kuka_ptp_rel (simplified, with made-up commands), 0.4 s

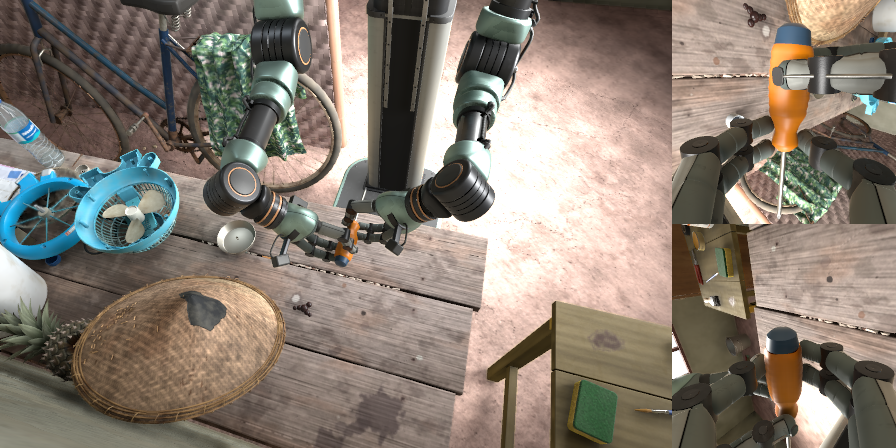R joints 28 -9 61 37 -93 93, 539 5 862, -10 70 -70, -1 -71 -71, 23, tips 0 -20 145, 12 19 146, -12 19 146. L joints 12 -9 85 37 -94 96, 484 15 863, 0 -71 -71, 0 -71 71, 18, tips 0 19 145, 12 -16 147, -12 -15 147. Torso joints 775. Camera 856 131 1497, -49 -21 -85, -28 96 -7

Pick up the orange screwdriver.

R: GRIP(7.7)
L: GRIP(0.0)
L: SET_thumb({thumb_x 0.0, thumb_y -22.5, thumb_z -10.6})
L: SET_index({index_x 0.0, index_y 14.3, index_z -7.0})
L: SET_middle({middle_x 0.0, middle_y 14.0, middle_z -7.2})
